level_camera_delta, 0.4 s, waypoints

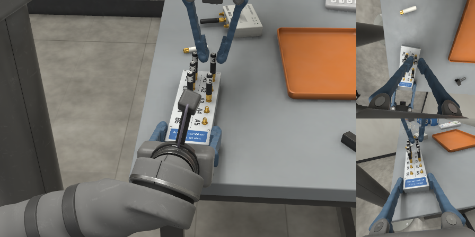R 10 580 671, 13 42 90, 99 0 -15, 69. L 54 520 819, 0 100 0, 99 0 -14, 13. Camera 604, -1 63 78, 100 1 0

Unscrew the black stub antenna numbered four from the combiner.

R500500500500500500490 L500501500501620501500
